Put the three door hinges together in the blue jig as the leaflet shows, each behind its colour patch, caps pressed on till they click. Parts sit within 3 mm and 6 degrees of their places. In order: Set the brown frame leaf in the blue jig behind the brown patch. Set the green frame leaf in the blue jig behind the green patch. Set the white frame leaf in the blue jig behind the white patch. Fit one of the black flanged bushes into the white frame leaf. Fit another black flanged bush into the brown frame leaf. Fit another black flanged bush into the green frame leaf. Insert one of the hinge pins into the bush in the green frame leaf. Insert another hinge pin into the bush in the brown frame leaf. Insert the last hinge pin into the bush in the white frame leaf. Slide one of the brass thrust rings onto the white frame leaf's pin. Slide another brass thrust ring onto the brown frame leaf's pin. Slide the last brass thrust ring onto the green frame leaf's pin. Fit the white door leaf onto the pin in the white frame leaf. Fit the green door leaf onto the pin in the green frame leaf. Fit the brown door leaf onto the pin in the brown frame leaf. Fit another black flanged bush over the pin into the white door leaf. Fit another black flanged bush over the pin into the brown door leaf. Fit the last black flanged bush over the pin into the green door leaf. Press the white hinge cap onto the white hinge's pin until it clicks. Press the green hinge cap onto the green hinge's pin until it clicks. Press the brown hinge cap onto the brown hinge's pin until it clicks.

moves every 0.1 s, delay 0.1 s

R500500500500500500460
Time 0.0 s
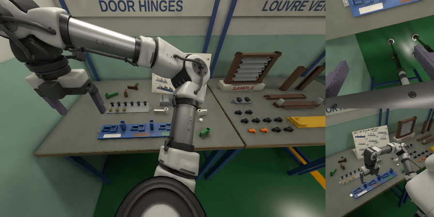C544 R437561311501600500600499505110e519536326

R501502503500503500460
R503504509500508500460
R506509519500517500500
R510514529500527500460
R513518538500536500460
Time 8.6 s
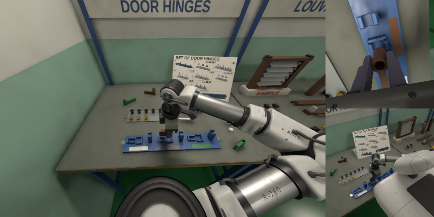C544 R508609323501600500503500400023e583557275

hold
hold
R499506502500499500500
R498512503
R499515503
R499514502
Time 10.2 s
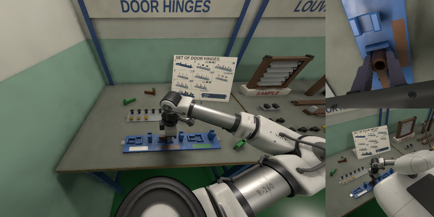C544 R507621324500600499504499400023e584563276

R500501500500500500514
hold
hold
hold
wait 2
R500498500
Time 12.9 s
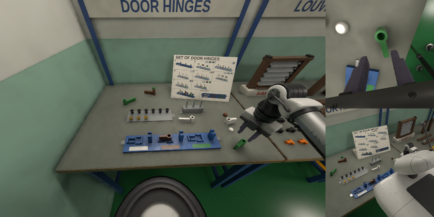C544 R591607318499600500546500411037e586564229

R508506501
hold
hold
hold
R497508502501500500500
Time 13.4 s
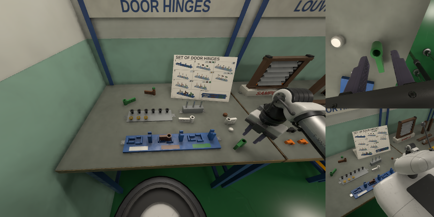C544 R599610318500600500549500413037e586566229

R495517504
R495524503
R497526502
R499522501
R499515501
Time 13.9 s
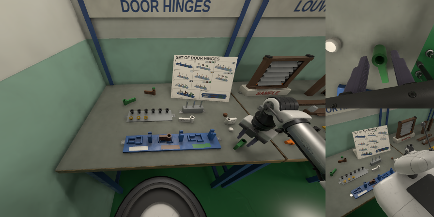C544 R597621319500600501549501413037e587571229

R500507500
R500502500
hold
R500500500500500500480
hold
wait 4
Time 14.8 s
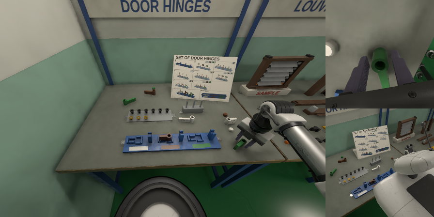C544 R597624319500600501549500413037e587573229

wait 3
R500500500500500500492
hold
hold
R500492500
R498483500
R493471501500501500500
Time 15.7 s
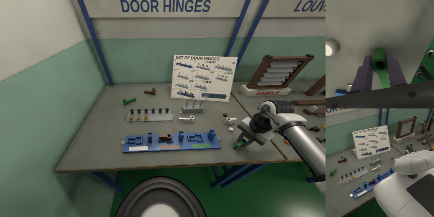C544 R597623319500600501549500413023e587572229

R485462502500504500500
R471459504500508500500
R458463505500511500500
R448473507500513500500
R443483508500515501500
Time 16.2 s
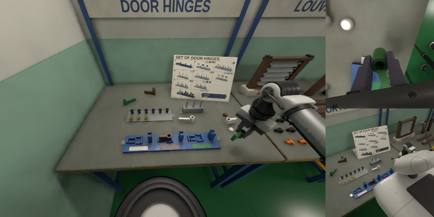C544 R585604321501600501540500408023e586562231

R440494509500516501500
R440503508500516501500
R444513508500515500500
R452521507500513500500
R469522505500509501500
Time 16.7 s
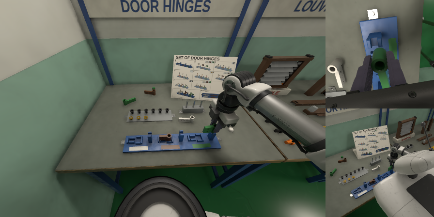C544 R554602325502600500512500401023e586554241

R485519502
R495511501501501501500
hold
R500500500
hold
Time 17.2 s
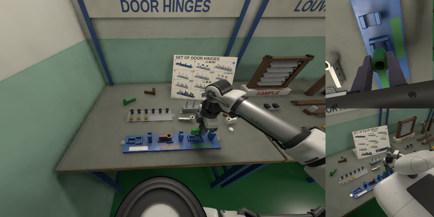C544 R546610326501600501504501400023e586555245

R500501500
R500507500499501500500
R499514499
R499515499499500500500
R500513499
R500510500
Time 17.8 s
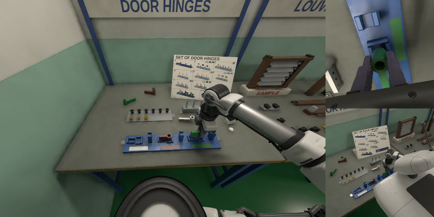C544 R545615326501600499503499400023e587557246

R500508500
R500507500
R500507500
R500507500
R500506500
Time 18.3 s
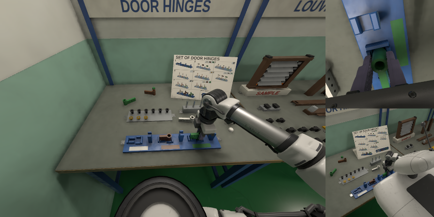C544 R546619326501600499504499400023e587559246

hold
hold
R500501500500500500514
hold
hold
hold
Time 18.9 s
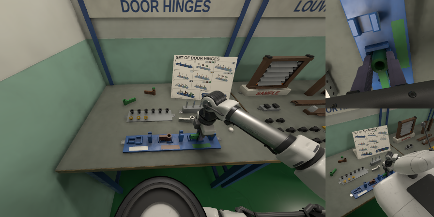C544 R546621326501600499504499400026e587560246

R500498500
R500491500500501500500
R501482501500503500500
R507471504500513500500
R514464507500524500500
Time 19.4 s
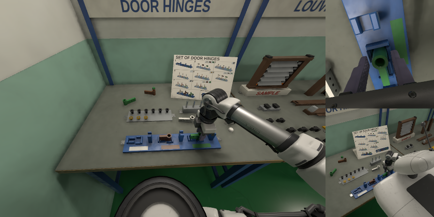C544 R546617326501600499502499400037e587558246

R521468510500535500500
R524477512501542500500e493477499
R526485513501545500500
R527490514501546500500e499496504
R527495514501546500500e501503507
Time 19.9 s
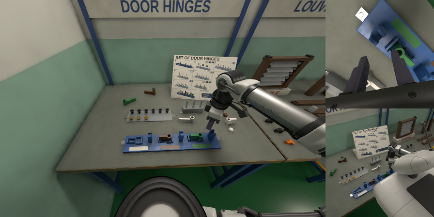C544 R557603331501600499440500420037e584546246

R526498514501545500500
R526499513501545500500e498495507
R526500513501546500500e502506509
R526502514500546500500e502506510
R526504514500546500500
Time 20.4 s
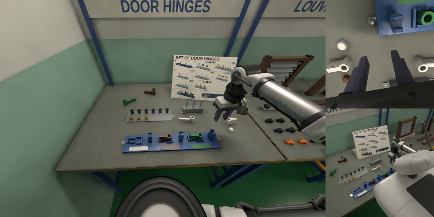C544 R571601339500600500400500493037e584547250

R526504513501546499500
R526505513501545499500
R526507514501545500500
R526509514501546500500e503511514
R526511513500545500500e504516514
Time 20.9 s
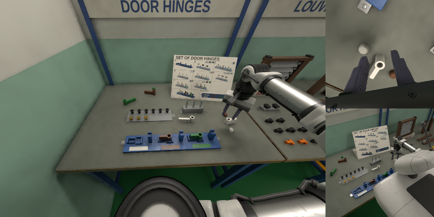C544 R584604346500600500424500564037e583546256

R524513512500541500500e501509513
R517512509500530499500e500505510
R510510505501519499500e501505505
R505506502501509500500e500501502
hold
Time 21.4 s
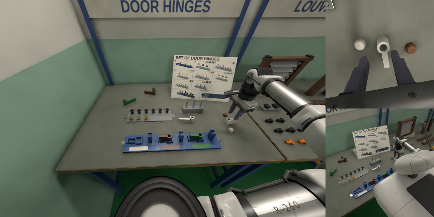C544 R595610352500600500486500599037e584551262

R500500500
hold
hold
hold
R498507503
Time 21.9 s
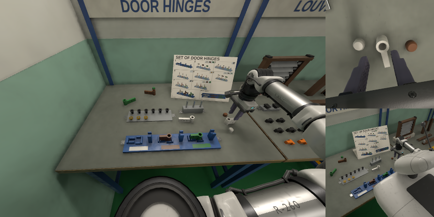C544 R596611352500600500488500599037e584551262

R495516505499500500500
R495524504
R497526502
R499521500
R500514501
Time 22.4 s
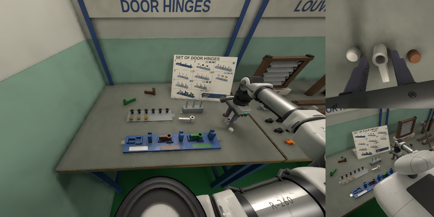C544 R594621353500600499488501599037e585554264

R500507500
hold
hold
R500500500500500500480
hold
hold
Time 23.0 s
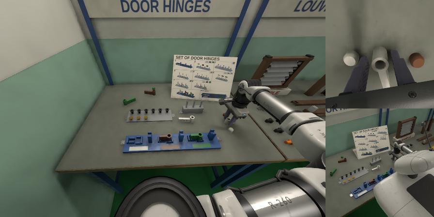C544 R594623353500600499488501599037e585556264

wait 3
R500500500500500500492
hold
hold
R498494500500499500500
R495487499500496500500
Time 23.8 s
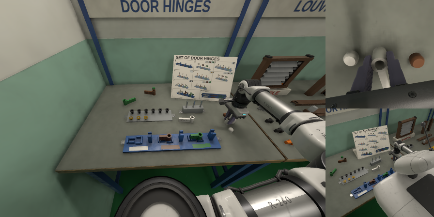C544 R594623353500600499488501599023e585556264

R483481496500488500500
R470478493500480500500
R457478490500471500500
R449480488500465500500
R446482487500463500500e500496492
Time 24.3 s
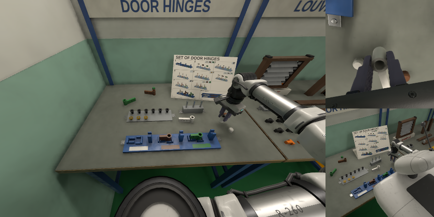C544 R579613350500600500454500589023e584551260

R445484487499462501500e500498496
R444486487499462501500
R443487487499461501500
R443488486499461501500
R443489486500461501500
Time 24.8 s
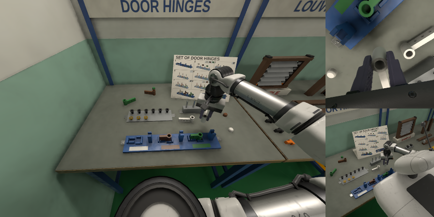C544 R549605343500600499407500537023e584548259

R443490487500461501500
R442491487500461501500
R442493487500461500500
R442494486500461500500
R442495486499461501500
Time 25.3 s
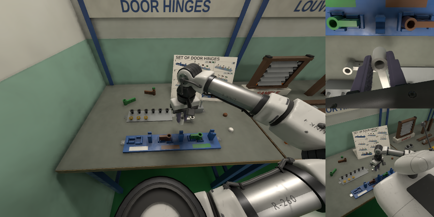C544 R519600335501600500406501465023e582548268

R442496487499461501500
R442498487500460501500
R442500486500460501500
R443503486500461501500
R444507487500462501500
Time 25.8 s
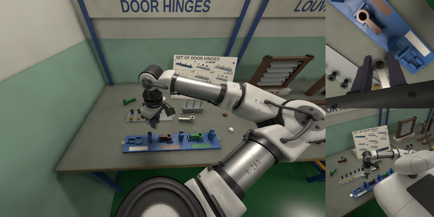C544 R488599327500600499455499411023e573548291

R450514488500466501500e467511546
R459520490500473501500
R474521494500483501500
R488517497500492500500
R497509499
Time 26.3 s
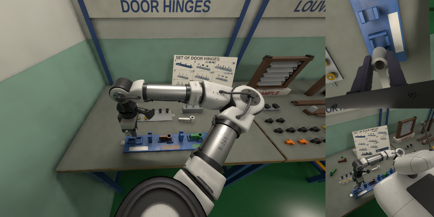C544 R467608322500600499503499400023e558553313

hold
hold
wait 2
R500500500
R501503500
R504508500
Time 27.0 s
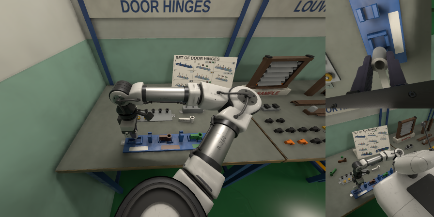C544 R467609322500600499503499400023e557554314

R506512500500500501500
R505514500
R502512499
R501509500
R500507500
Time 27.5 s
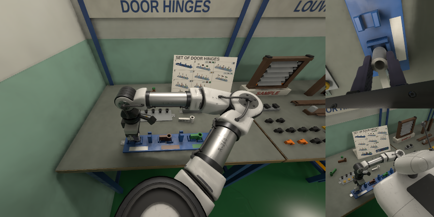C544 R469615322499600499503499400023e559557313

R500506500
R500506500
R500506500
R500506500
R500505500
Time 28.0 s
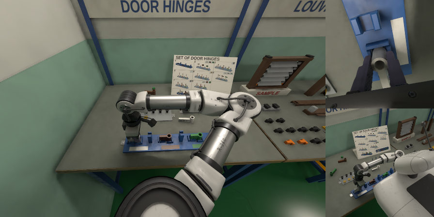C544 R469619322499600499503499400023e559559313

R500504500
hold
hold
R500500500
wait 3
R500500500500500500514
hold
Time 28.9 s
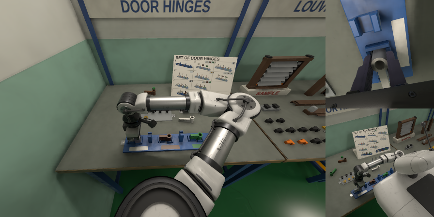C544 R469620322499600499503499400023e559560313

hold
hold
hold
hold
R500497500
R500491500
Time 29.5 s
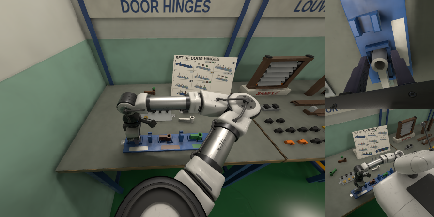C544 R469620322499600499503499400037e559560313

R499481503500500500497
R497469509
R494463518
R489467532
R485477544501500499500
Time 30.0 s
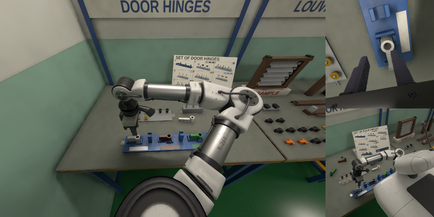C544 R467606328499600499504499400034e557554313

R483488551
R482498554501499500500
R482507555
R483513554
R484518550501500499500
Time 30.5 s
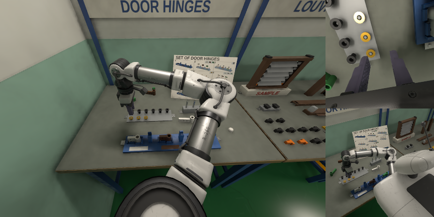C544 R457603356499600499504499400034e544553323

R487520541
R491518527
R496513514
R499507505
R499503501
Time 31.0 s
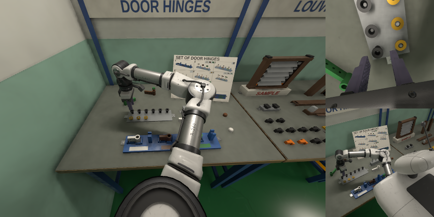C544 R452611371500600500504500400034e533558330

hold
hold
R499506501
R497512503
R496517503
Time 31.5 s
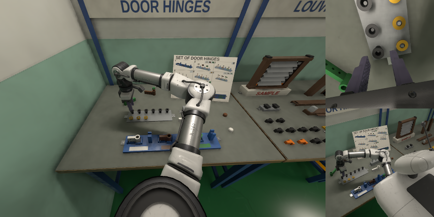C544 R452614372500600500504500400034e532558330

R496519503
R498516502
R499512501
hold
hold
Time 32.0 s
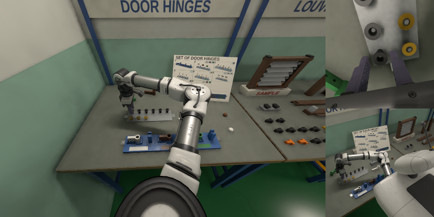C544 R450622373500600500504500400034e531562332

R500500500501500500486
hold
hold
hold
hold
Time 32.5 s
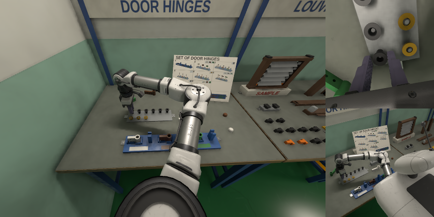C544 R450622373500600501504501400022e531563331

hold
hold
R500500500500500500497
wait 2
R500495500
R500489499
R501485499
R501483497
R504481490
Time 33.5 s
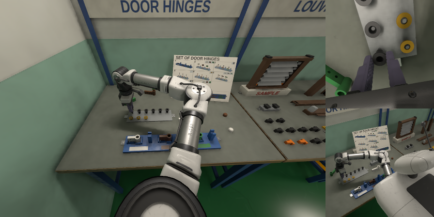C544 R451618373500600501504501400023e531561331

R507479479
R512478467
R516479457
R518483451e529491482
R518487449500500500500e529494481
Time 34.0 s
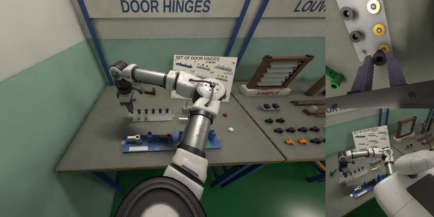C544 R455607359500600502504502400023e540554326

R518490448
R518493448
R518497450
R516501455
R511505468
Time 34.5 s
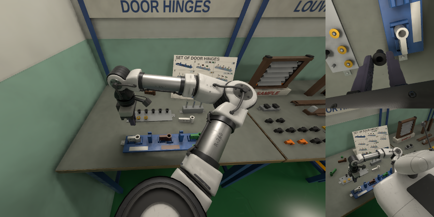C544 R465602332500600503504503400023e554551315

R506507481
R502505492500500500500
hold
hold
hold
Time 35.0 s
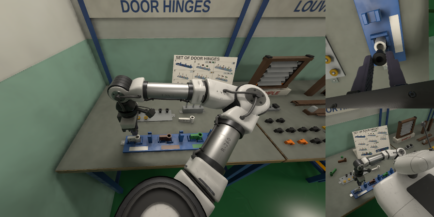C544 R469604322500600503504503400023e558551311

R501506500498499500500
R501512500497500500500
R500513501497500500500
R500511501
R500509500
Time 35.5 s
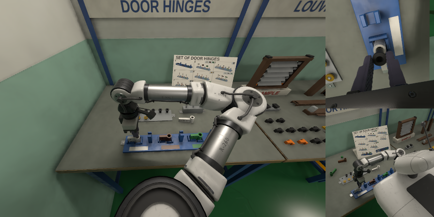C544 R469608322500600499505499400023e558553312

R500507500
R500506500
R500507500
R500509500
R500510500
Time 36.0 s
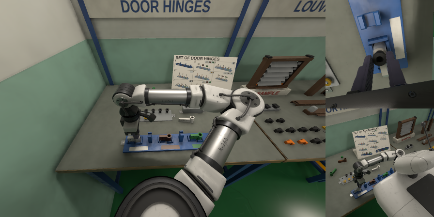C544 R469612322500600499505499400023e559555312

R500508500
R500506500
hold
hold
hold
R500500500500500500512
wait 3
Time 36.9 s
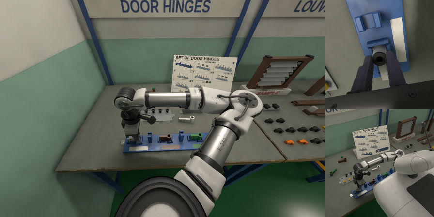C544 R469615322500600499505499400023e559557313

hold
hold
R500496500
R500489501
R501483511
